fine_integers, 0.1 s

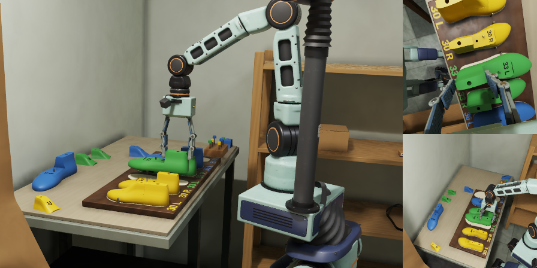R 369 99 135, -2 5 -100, 94 34 0, 73. Base. Camera -472 1195 507, 55 -81 -22, -82 -57 3
36906,9867,13477,-17695,-25334,-476,7348,0,0,0

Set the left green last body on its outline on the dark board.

36965,9928,12491,-17811,-25288,-726,6388,2,-13,0
